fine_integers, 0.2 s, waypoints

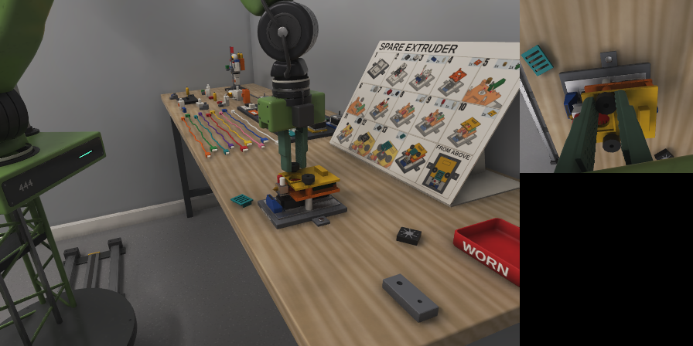R 773 -40 68, 0 0 -100, 78 63 0, 21. Base. Camera 846 -644 317, -21 90 -38, 98 20 -7
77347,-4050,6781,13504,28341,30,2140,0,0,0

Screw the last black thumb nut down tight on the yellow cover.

77274,-3997,6782,18380,25553,28,1329,-3,0,-1
